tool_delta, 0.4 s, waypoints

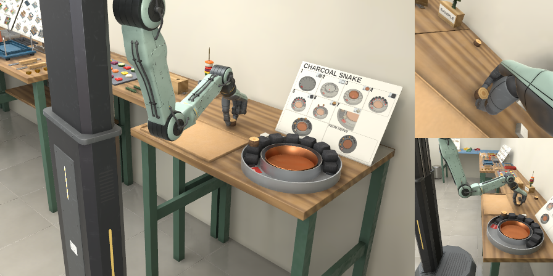R 120 808 1873, 1 100 0, 56 0 83, 16, tips 20 32 148, 20 81 149, 8 52 85, -13 48 75. Base. Camera 836, 1 43 90, 100 -3 0

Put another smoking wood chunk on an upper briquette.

R484494440500500500485t502519495i503481495m500500493r500501495 B500500500
